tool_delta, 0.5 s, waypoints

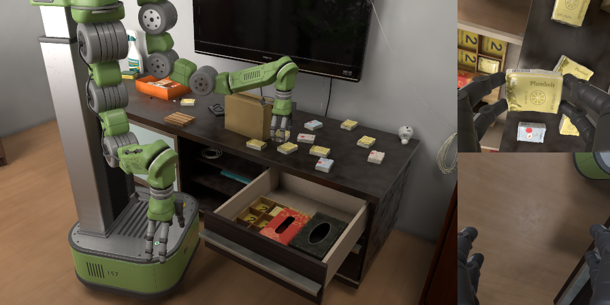R -170 726 854, 0 100 0, 24 0 97, 126, tips 18 -74 147, 18 74 147, -18 74 147, -18 -74 147. L 202 662 1387, 1 100 0, 39 -1 92, 64, tips 18 40 147, 18 -40 147, -18 -39 147, -18 39 147. Base. Camera 1271, 0 47 88, 100 0 0

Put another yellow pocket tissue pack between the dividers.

R500500500 L519367569501500516497t500499500i500502500m500502500r500499500
